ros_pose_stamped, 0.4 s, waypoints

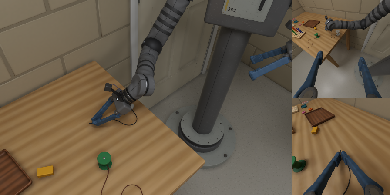R 653 -447 35, 48 -62 -62, -80 -60 -1, 1. L 394 74 290, 15 -74 -65, -96 4 -27, 124. Camera 1180 -78 915, -62 -19 -76, -33 94 4
right_pose: {position: {x: 0.6534, y: -0.4470, z: 0.0348}, orientation: {x: 0.807, y: -0.402, z: 0.389, w: 0.190}}
right_gripper: {position: 0.0007}
left_pose: {position: {x: 0.3941, y: 0.0741, z: 0.2899}, orientation: {x: 0.588, y: -0.694, z: 0.365, w: 0.199}}
left_gripper: {position: 0.1240}

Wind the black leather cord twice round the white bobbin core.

right_pose: {position: {x: 0.5581, y: -0.5022, z: 0.0342}, orientation: {x: 0.779, y: -0.466, z: 0.362, w: 0.214}}
right_gripper: {position: 0.0004}
left_pose: {position: {x: 0.3941, y: 0.0742, z: 0.2898}, orientation: {x: 0.588, y: -0.694, z: 0.365, w: 0.198}}
